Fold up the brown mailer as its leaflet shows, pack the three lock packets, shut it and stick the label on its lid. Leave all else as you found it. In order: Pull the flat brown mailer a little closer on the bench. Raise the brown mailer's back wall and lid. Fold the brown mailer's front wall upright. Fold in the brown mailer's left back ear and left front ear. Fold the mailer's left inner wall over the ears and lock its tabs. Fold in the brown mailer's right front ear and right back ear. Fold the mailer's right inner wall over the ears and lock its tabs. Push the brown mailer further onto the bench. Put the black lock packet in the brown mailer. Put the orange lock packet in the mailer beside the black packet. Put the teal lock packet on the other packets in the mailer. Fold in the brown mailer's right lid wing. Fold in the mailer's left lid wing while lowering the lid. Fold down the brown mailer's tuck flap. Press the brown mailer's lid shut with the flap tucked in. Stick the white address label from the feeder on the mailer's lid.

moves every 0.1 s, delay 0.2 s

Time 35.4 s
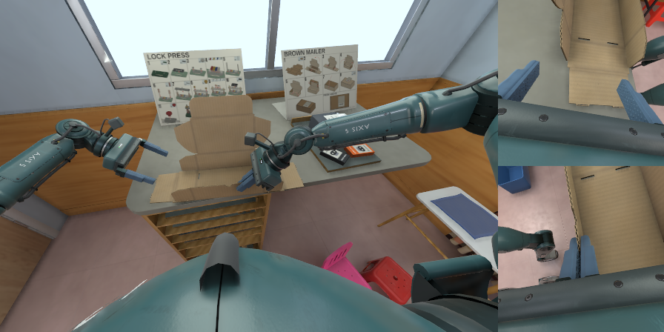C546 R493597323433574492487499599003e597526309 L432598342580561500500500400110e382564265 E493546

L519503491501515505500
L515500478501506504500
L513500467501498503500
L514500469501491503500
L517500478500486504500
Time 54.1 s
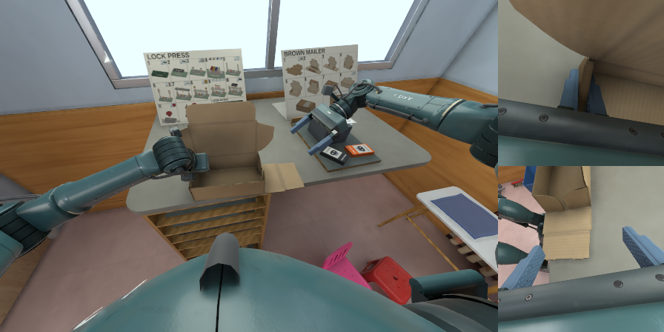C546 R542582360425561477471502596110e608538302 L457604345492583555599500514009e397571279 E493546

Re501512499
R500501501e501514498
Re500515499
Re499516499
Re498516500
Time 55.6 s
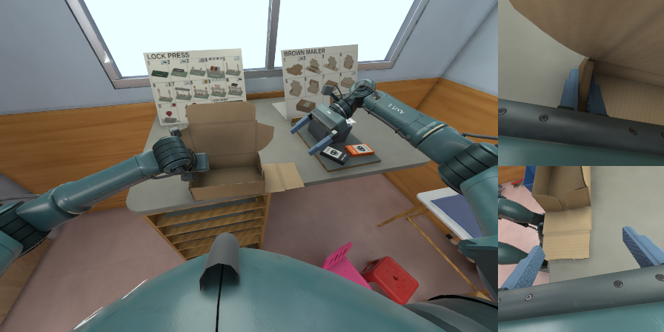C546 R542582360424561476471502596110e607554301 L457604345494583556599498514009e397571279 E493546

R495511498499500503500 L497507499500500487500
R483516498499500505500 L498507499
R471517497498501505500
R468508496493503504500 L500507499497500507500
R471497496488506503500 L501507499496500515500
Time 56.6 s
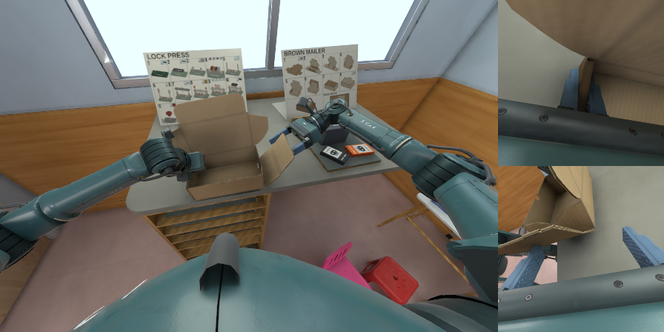C546 R520587355414542470480527594110e600562303 L457604345500582557599490513009e393572274 E493546

R474505493491504509479 L499507499497500505500
R483502492495506506500 L499507499
R490499492499508503480
R492498492500509502500
R491500493501510502492
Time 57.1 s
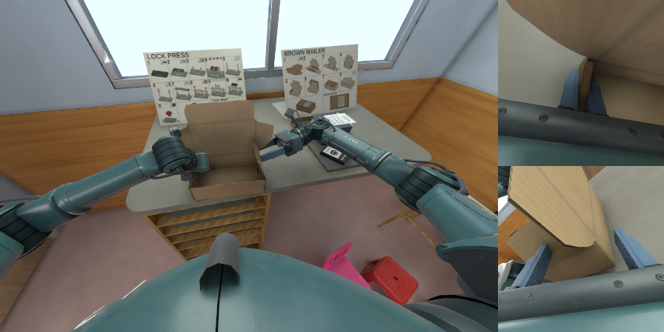C546 R507588351407523472483540590084e596571302 L457604346493583555599500513009e397571279 E493546

R489505494509513500500
R488510497517517497500
R491512498519516492500
R495513500517514487503
R498513500511513484500
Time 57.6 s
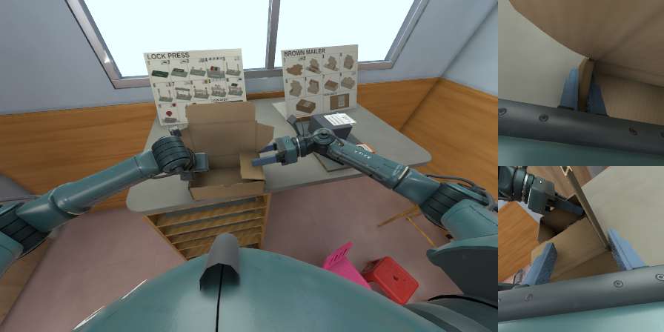C546 R503589348403526499506526596072e605573294 L457604346493583555599500513009e397571279 E493546

R500510501506514484500
R502508501503514485497
R504507501502515487500
R506506500500515489500
R508506500499517489494
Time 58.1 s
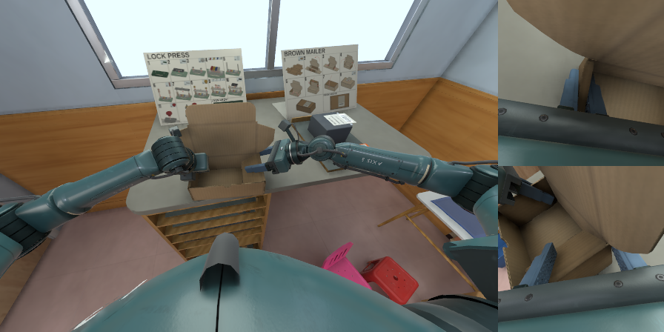C546 R502594348417548527534507594073e612561294 L457604345493583555599500512009e397571279 E493546

R510507502497522488500
R510507503496525488494
R509505504494525489500e485507512
R508504503493525491492e480504516
R506503504493526493500
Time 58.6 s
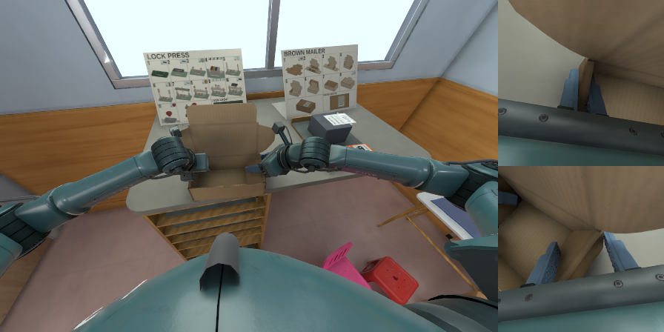C546 R505597348442564550566501575062e610561296 L457604345494583555599500512009e397571279 E493546

R505504504492526494489
R504505503491526495500
R502505504491525495483
R499507506490524496500
R497506506491520497481
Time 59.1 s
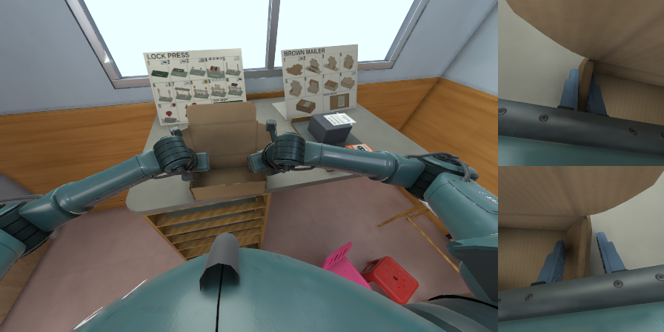C546 R508599349477578558593501536039e596564305 L457604345492583555599500514009e397571279 E493546

R499504504
R500503502499503499500
hold
R500503501500500498490
R501502501500500498490
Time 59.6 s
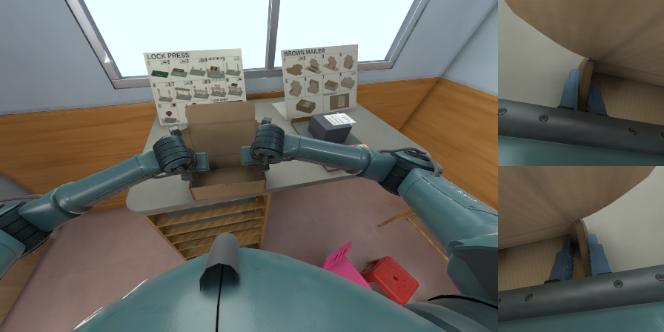C546 R507600351491584554599502514021e586566310 L457604346492583555599500515009e397571279 E493546

R501501500500500498490
R501500499500500498491
R500500498500499497493
R500499498500499498493
R500499498500499499495
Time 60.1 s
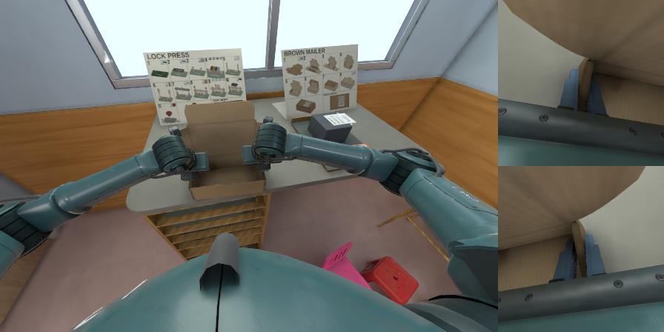C546 R508599351491584554599502513012e586566310 L457604346492583555599500514009e397571279 E493546

R499498498
R499497498
R499498498
hold
hold
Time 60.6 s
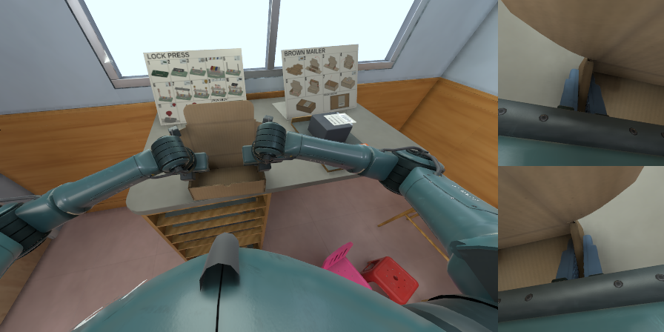C546 R509598350493584554599500513009e586565310 L457604345493583555599499513009e397571278 E493546

R499504500500499501507
R499508501
R499510502
R499511502
R499516503
R499519503499499499507
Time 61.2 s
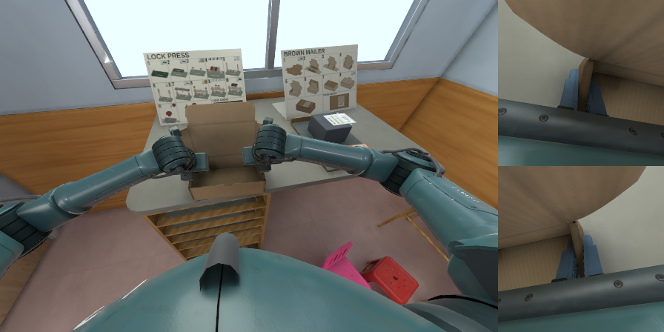C546 R509600351492584554599501513009e586566310 L457604346492583555599500514009e397571279 E493546

R499518503
hold
hold
R499501501499500500504 L500499499499500500504
R498493498 L499493496
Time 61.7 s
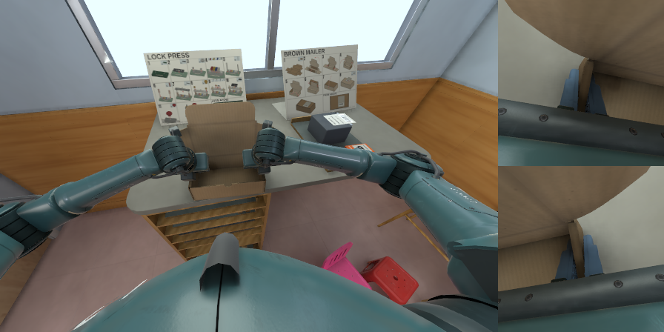C546 R508602351492584554599500514010e586567309 L457604346492583555599500514009e397571279 E493546

R494489488e496494504 L496490487499501499500
R492491479 L493492479
R493496484 L495497484
R497500494 L498500494
L501500499
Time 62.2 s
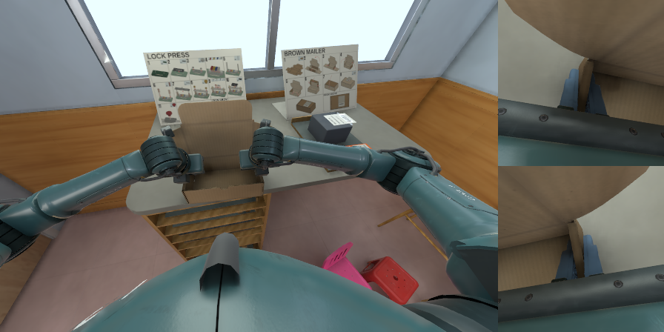C546 R506599345492584553599500514009e585565310 L454600339492584554599500514009e394570277 E493546

hold
L501500500500501500500
B506496503
B517489508
B530481514
R500502502500500500500 B539474518
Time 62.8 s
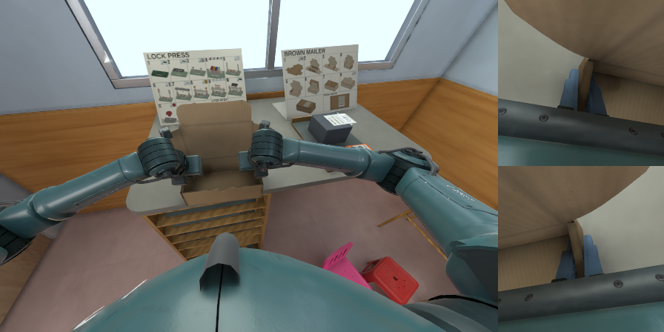C546 R506599345492584553599500514009e585566311 L454600339492584554599500514009e393570276 E493546

R500501501 B544471521
B547469522
B545471521
B540474518
B531480514
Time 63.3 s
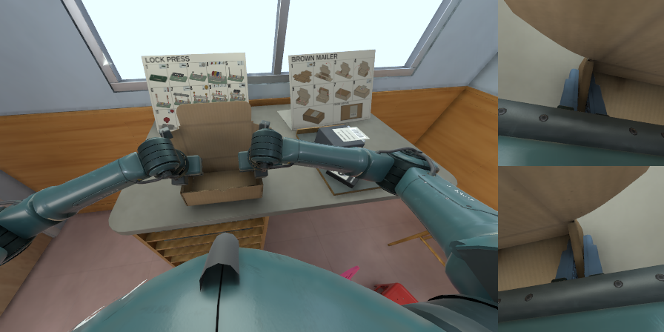C546 R506599344492584553599500513009e584566310 L454600339492584554599500514009e393570276 E493546

B520487510
hold
L500499498
hold
hold
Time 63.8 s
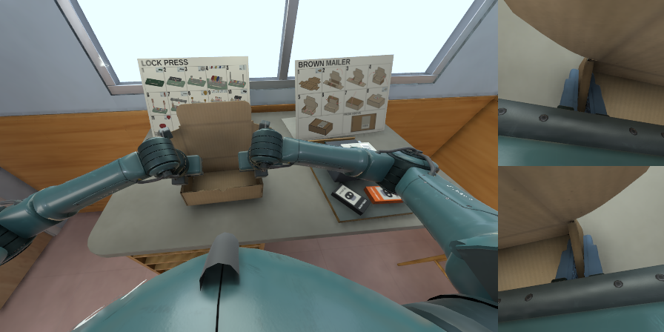C546 R506599344492584553599500514009e584566309 L454601339492584554599500514009e393570275 E493546

hold
hold
R500506500500500500490 L500506500500500500490
R500512500500500500510 L500512500500500500510
R500510500500500500504 L500510500500500500504
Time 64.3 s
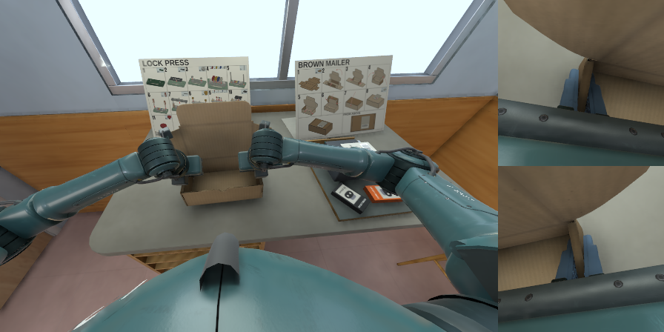C546 R506599344492584553599500514009e584566310 L454600339492584554599500514009e393570276 E493546

hold
hold
R500500500500500500513 L499500500500500500513
hold
hold
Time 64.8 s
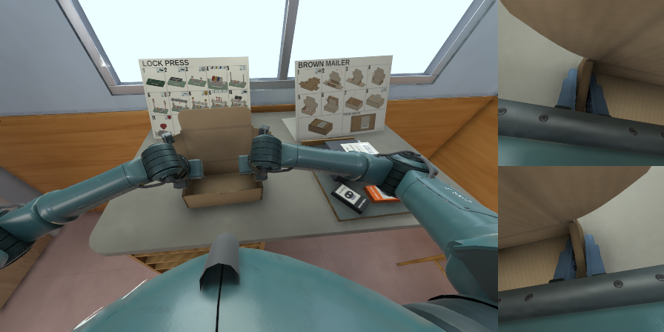C546 R506602344492584553599500514013e585567309 L454604339492584554599500514013e393571275 E493546

hold
hold
hold
R501496497 L501496498
R502477486 L502478486
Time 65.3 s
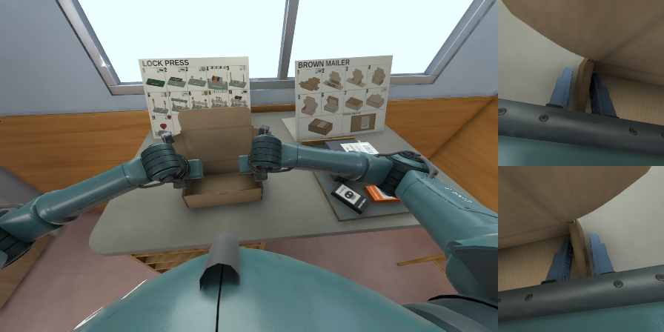C546 R506602344492584553599500514026e585567309 L454604339492584554599500514026e393571274 E493546

R506457475500502500514e502471510 L503460474500501500500
R520449478501510500500e509448513 L499464474501508500500
R537452488502520500523e517440507 L494477483503516500503
R551459497501527499500e523440498 L489487489505525500500
R559464502501531499514e529441489 L486490490506531499500
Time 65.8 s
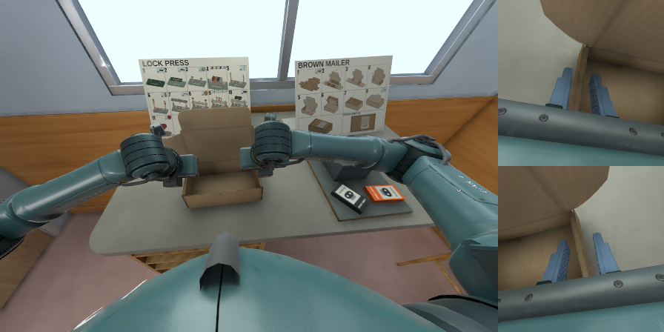C546 R510587337495584554600501508039e586555313 L455591331495583555600500509026e390567274 E493546

R562468504501531500500e533446480 L485492491508533498500
R562471505501529500506e532452474 L486491493510532496500
R564475506501529499500e531459470 L488492494510528493500
R565478507500528499503e529465467 L489491496511525491500
R561484506500526500500e525474468 L491492497511522491500
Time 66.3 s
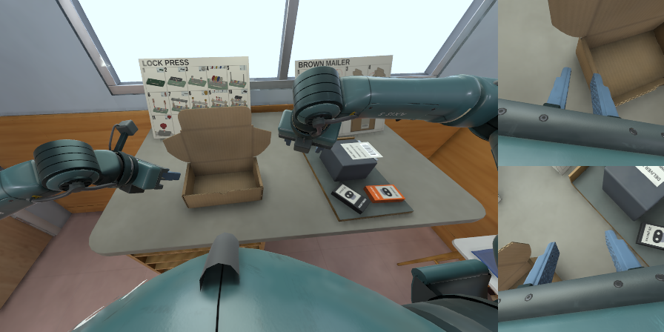C546 R540568338524582551590500457067e602526306 L448586325529575559590500456029e373556248 E493546

R555489505500523500500e521486473 L492493497509519491500
R545493505500518499500e515492480 L493494497508519491500
R524497503500510499500e507496490 L493494497509518491500
R506499501 L493495496509518490500
L495496497507514492500
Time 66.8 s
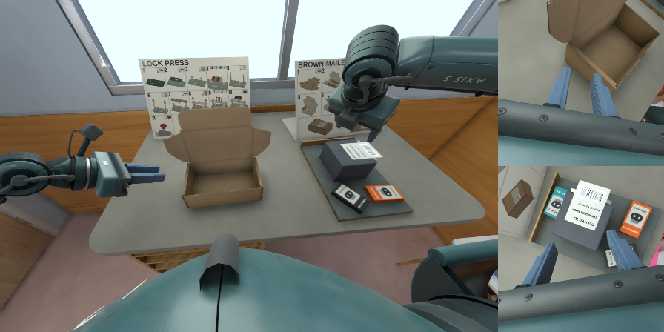C546 R571560341544582536563500422070e615514290 L442582323563558552565498424029e368546231 E493546

L499497499504507496500
L501499499
hold
R500500500
hold
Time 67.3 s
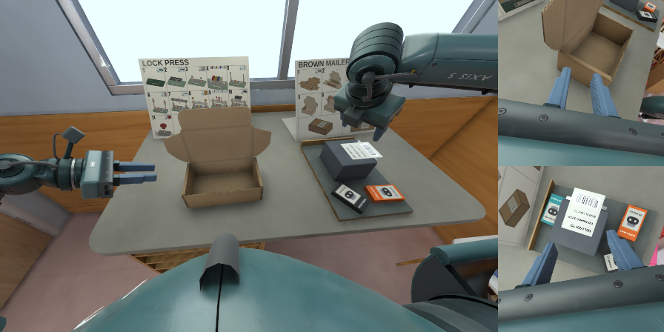C546 R573560341546582535561500420070e615514290 L440580322577546544550500413029e368546229 E493546

hold
R500499499
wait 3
R500505495496490501500
R501510490493479501500
R501511488492475501500
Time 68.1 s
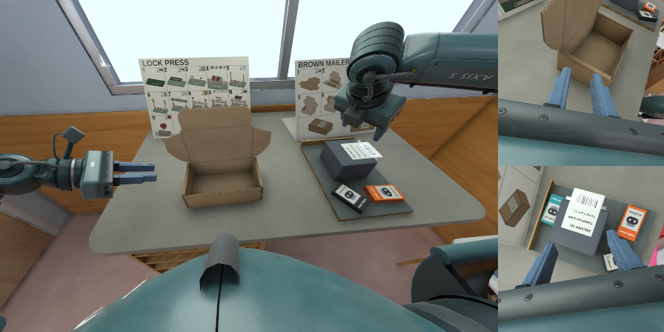C546 R573559341546582535561500421070e616514290 L440580322577546544550500413029e368546229 E493546

R500511488492474501500
R499512487491474501500
R500512487490473501500
R500512487490472501500
R500512487491473502500
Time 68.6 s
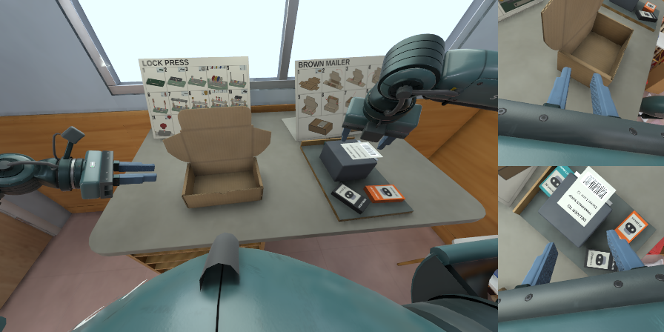C546 R573565335528588539589492455070e625521280 L440580322577546544550500413029e368546229 E493546

R500512486491472502500
R500511485490472501500
R500511486490472501500
R501511486491473501500
R501511485491473501500
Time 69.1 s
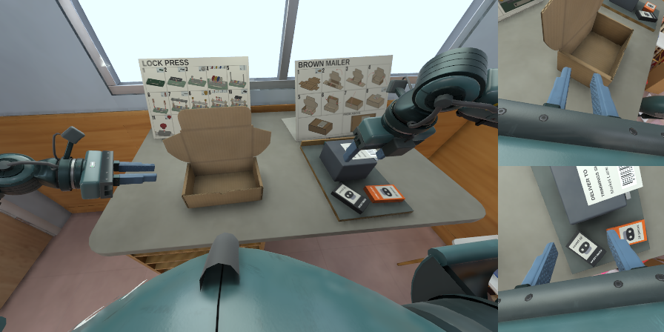C546 R573571327507594532599490508070e631530268 L440580322577546544550500413029e368546229 E493546

R501511485491474501500
R501511485491474501500
R502510486492477501500
R501506491496486500500
R500502497499495500500
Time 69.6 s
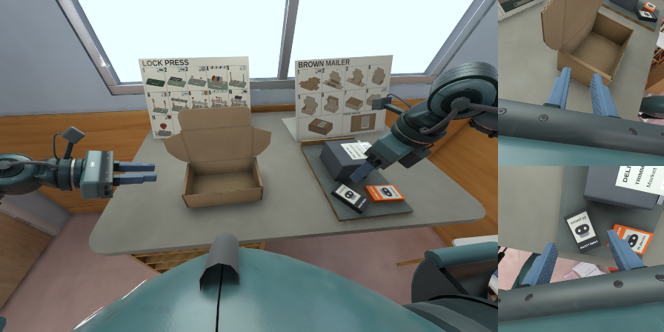C546 R574577319493599516583497555070e634534262 L440580322577546544550500413029e368546229 E493546

hold
hold
R504521500496499497500
R507541499494498494500
R506545499495498496500e497500508
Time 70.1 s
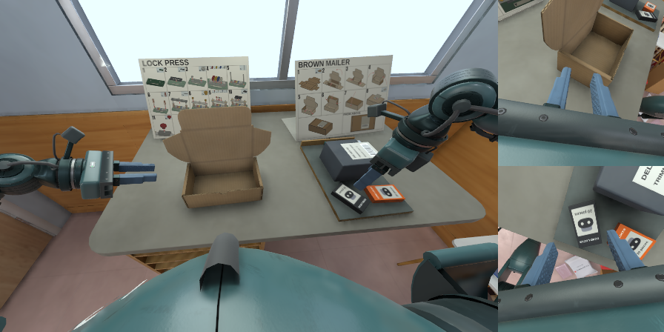C546 R574579317491599511575500566070e634535261 L440580322577546544550500413029e368546229 E493546

R503537499498499498500e499499505 Le500503500
R501530500
R500523500
R500514499
hold
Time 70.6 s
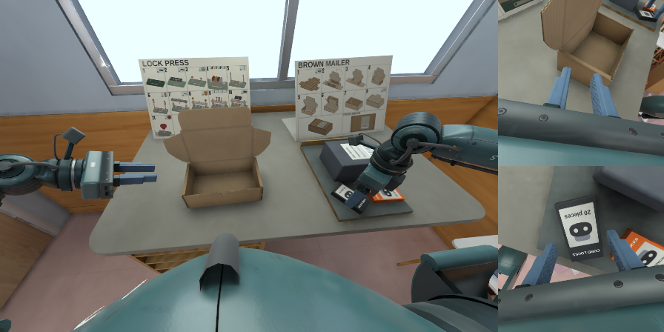C546 R576599317496600504574500567070e633535264 L440580322577546544550500413029e368547229 E493546

hold
R500499500500500500497
hold
hold
R500500501500500500497
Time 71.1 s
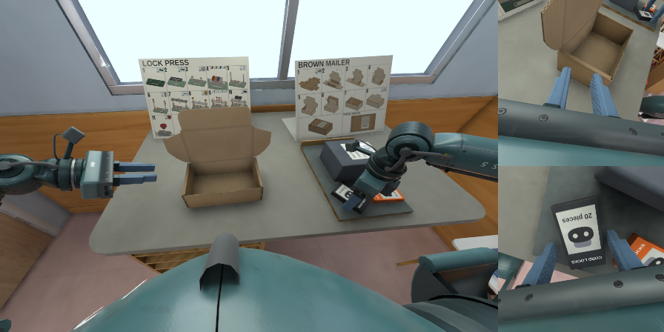C546 R576603317497600504574500567067e633536265 L440580322577546544550500413029e368547229 E493546

hold
R500500500500500500497
hold
R500500500500500500497
hold
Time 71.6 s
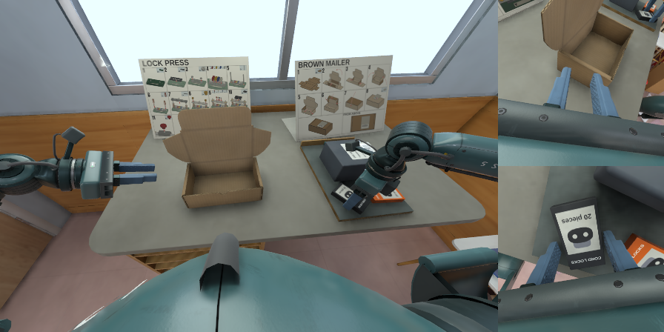C546 R576603317497600504574500567061e633536265 L440580322577546544550500413029e368547229 E493546

R500500500500500500497
hold
R500500499500500500497
hold
R500500500500500500497
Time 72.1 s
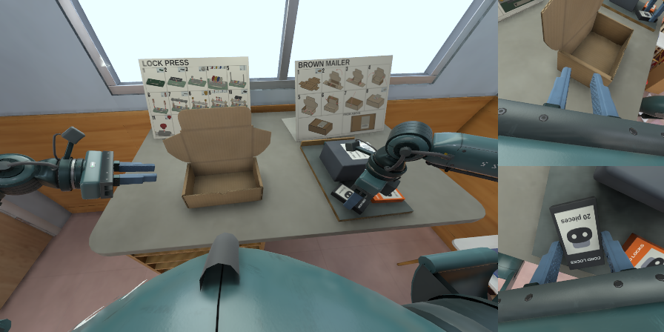C546 R576603317497600504574500567052e633536265 L440580322577546544550500413029e368547229 E493546

hold
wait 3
R499473501
R498446501
R490440499
R479450501500502500500
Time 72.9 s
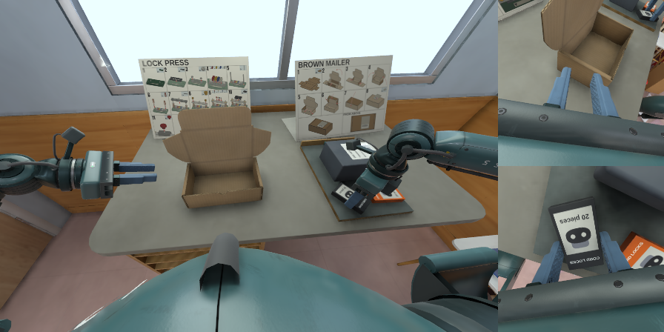C546 R576598317497600504574500567051e633535264 L440580322577546544550500413029e368547229 E493546

R463470512503511502500e486476532
R449488524507521503500e478470543
R439497530509526503500
R434499530509526504500
R433500520507520504500
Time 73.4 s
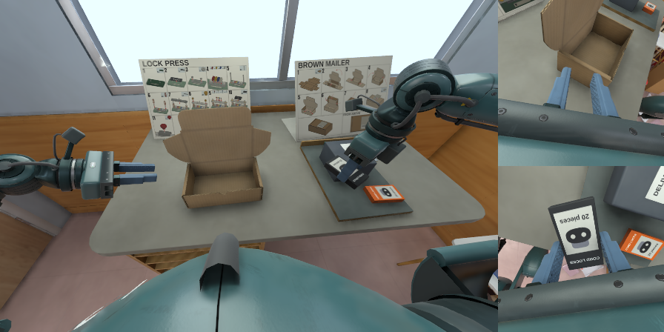C546 R561577322495599510584499555051e627525277 L440580322577546544550500413029e368547229 E493546

R434501508505513503500e447478545
R433501501504509502500e443480540
R431502499503508502500e438485536
R430503498503507502500e433488530 L500500500
R431504497503505501500
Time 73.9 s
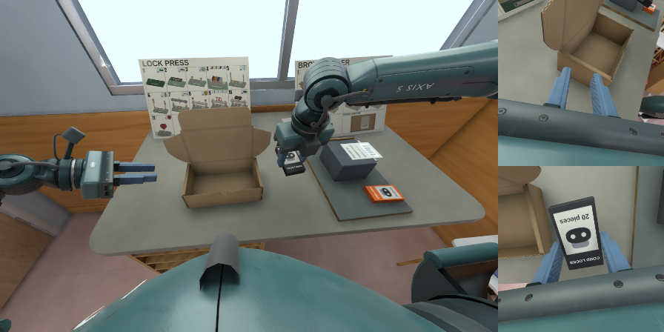C546 R525577330496598522597498524051e600512303 L440580322577546544550500413029e368547229 E493546

R434505496502504501500
R436507497501503501500
R440512498501502501500
R446520498
R463539500
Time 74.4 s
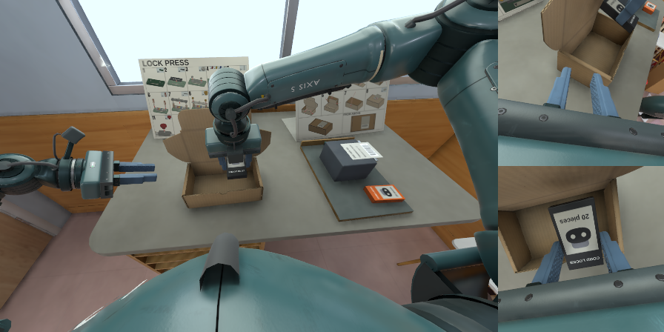C546 R489580327497597525599499515051e564509315 L440580322577546544550500413029e368547229 E493546

R479554502e471527504
R492548503
R498531502501500501515
R501515501
R501505500
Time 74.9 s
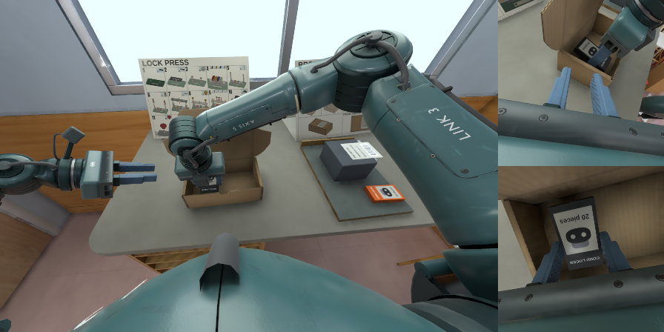C546 R471600326497597525599500514051e543520316 L440580322577546544550500413029e368547229 E493546

hold
hold
hold
R501471500
R506445499
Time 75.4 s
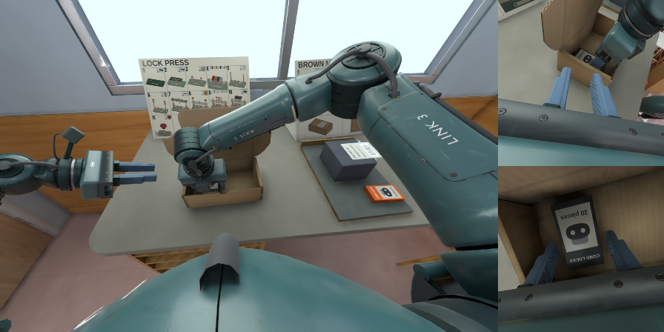C546 R471604327496596526599500513066e543523317 L440580322577546544550500413029e368547229 E493546

R526445498500499500500
R547462499
R559475502499496500500
R564484503499492499500
R567489503499489499500
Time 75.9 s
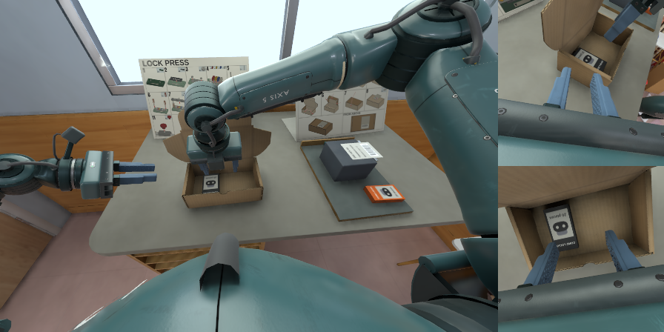C546 R485582327496596526599500515066e557511315 L440580322577546544550500413029e368547229 E493546

R570492503499486499500e576503475
R572494503499483499500e578508466
R573496502499482499500
R571498501499481499500
R570500500499481499500
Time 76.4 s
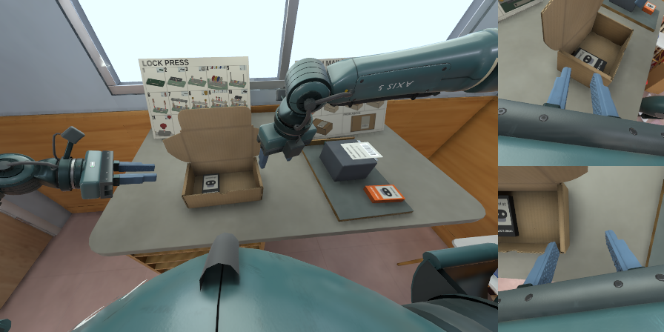C546 R522576329489597524592500540066e597511305 L440580322577546544550500413029e368547229 E493546

R569501499499479499500
R569502497499476499500
R568502494499472499500
R568503492499469499503
R569504491499465499500
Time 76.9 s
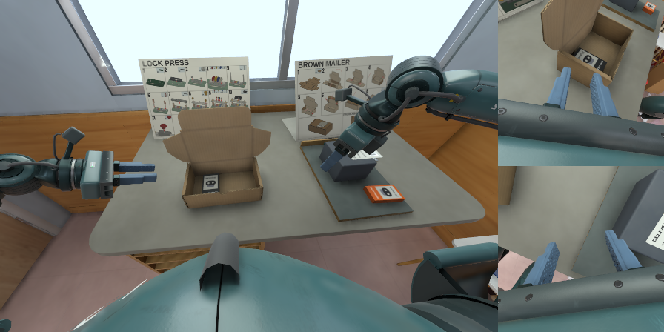C546 R559576329482597518569500573066e627527277 L440580322577546544550500413029e368547229 E493546

R569505489499462499504
R569507487499460499500
R564508487499461500500
R540505492499475500500
R515502497
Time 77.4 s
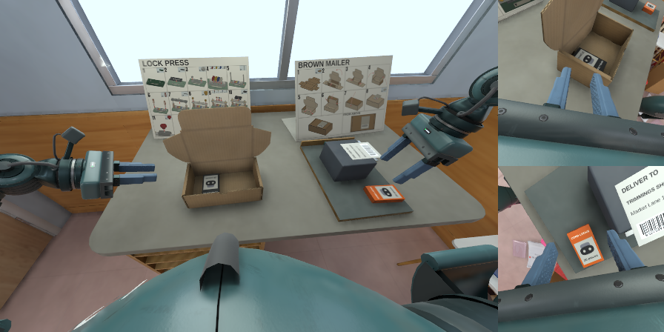C546 R596578324475597502507499600070e635538254 L440580322577546544550500413029e368547229 E493546

R502500500
hold
hold
hold
R507521500500501499500
R513541500500502500500
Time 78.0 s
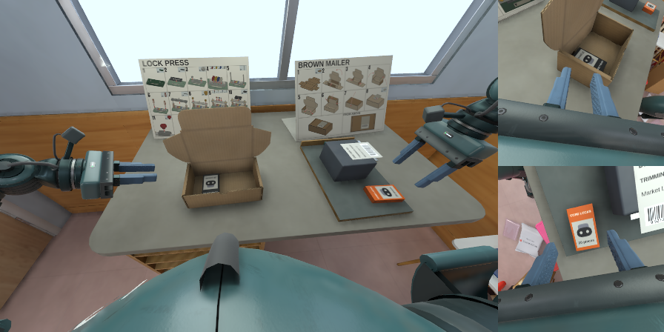C546 R603579323475597498493500600070e636539252 L440580322577546544550500413029e368547229 E493546

R511544500500502500500
R505537500
R501530499
R501525499
R500514500
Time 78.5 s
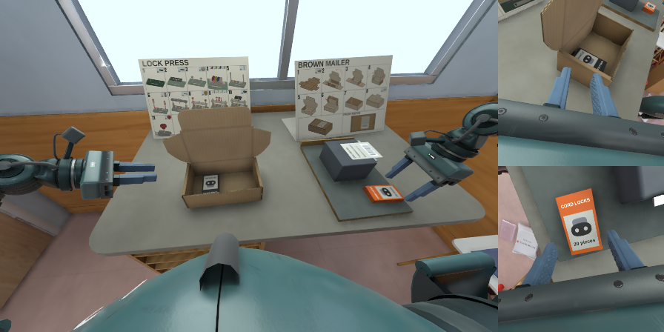C546 R607596323476597499495500600070e636540250 L440580322577546544550500413029e368547229 E493546

R500504500
hold
R500500500500500500497
hold
R500500500500500500497
